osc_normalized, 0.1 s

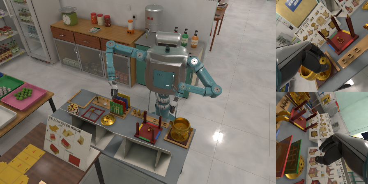R 432 -394 247, 38 -13 -92, 68 71 18, 28, tips 15 25 124, 20 68 125, 4 68 125. L 402 138 190, 1 0 -100, -97 26 -1, 25, tips 15 -26 124, 21 -66 126, 4 -65 125. Base. Camera 1635 196 1404, -73 -22 -64, -28 96 -1

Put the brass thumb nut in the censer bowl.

[0.000, 0.000, 0.000, 0.000, 0.000, 0.000, 0.42, 0.000, 0.000, 0.000, 0.000, 0.000, 0.000, 0.000, 0.000, 0.000, 0.034, 0.076, 0.026, 0.003, 0.002, 0.229, 0.78, 0.000, 0.000, 0.000, 0.000, 0.000, 0.000, 0.000, 0.000, 0.000, 0.000, 0.000, 0.000]
